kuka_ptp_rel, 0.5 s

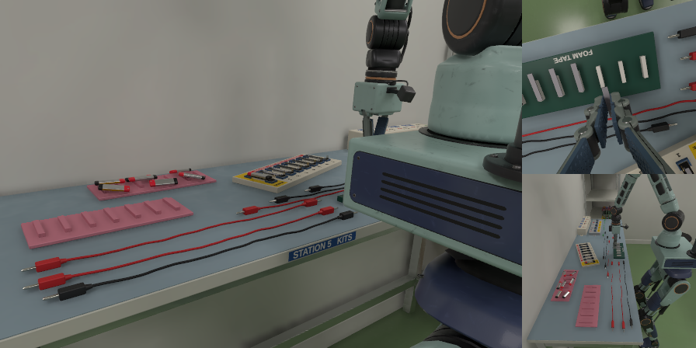R joints 31 29 -3 126 3 25 -38, 348 -209 70, 0 0 -100, -3 100 0, 8. Torso joints 398. Base. Camera -188 500 284, 77 -58 -27, -60 -80 4

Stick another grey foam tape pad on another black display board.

PTP_REL {A1 -7.01, A2 7.32, A3 2.14, A4 -17.26, A5 -2.01, A6 9.81, A7 2.71}
GRIP(7.0)
